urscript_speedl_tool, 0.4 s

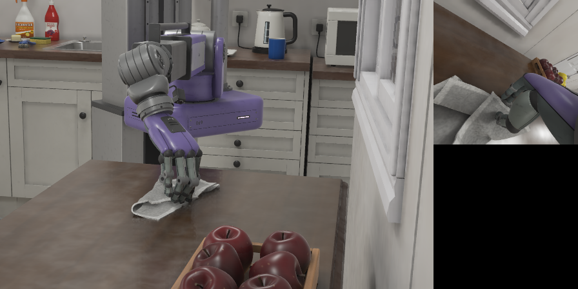R -58 372 1210, -9 100 -1, 71 6 -70, 30, tips 15 25 122, 21 70 123, 4 70 122, -12 71 120, -28 73 108. Camera 1299, 1 23 97, 100 -3 0

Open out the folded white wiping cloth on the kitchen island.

speedl(in_tool([-0.001, 0.001, 0.002, 0.05, 0.00, 0.00]), a=5)
rq_move(204)
set_thumb([-0.001, 0.014, 0.002])
set_index([0.000, -0.018, 0.000])
set_middle([0.000, -0.010, 0.003])
set_ring([0.000, -0.017, 0.000])
set_little([0.002, -0.005, 0.000])
